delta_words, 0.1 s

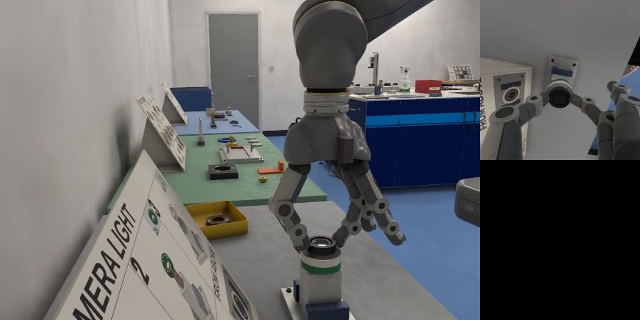R 113 243 541, -1 100 -1, 97 1 25, 37, tips 0 -32 175, 30 95 177, 0 28 177, -30 103 174. Base. Camera 376, -1 23 97, 100 2 0

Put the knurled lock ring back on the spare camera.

R left 1 ccw 1 close 15t500509498i500500500m500485495r500503498 B500500500
